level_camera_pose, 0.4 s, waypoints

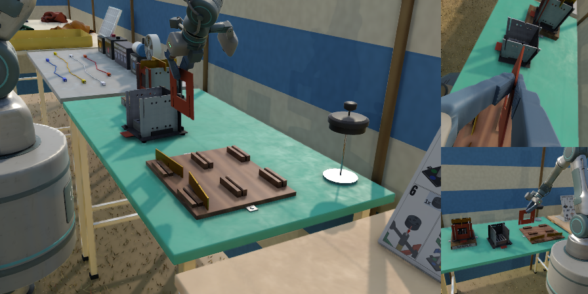R -105 274 1229, -29 78 55, 87 -3 50, 2. Camera 1369, 1 37 93, 100 -3 0
R474568557471578555587497550002

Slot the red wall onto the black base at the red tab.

R448559586467578553584498554000
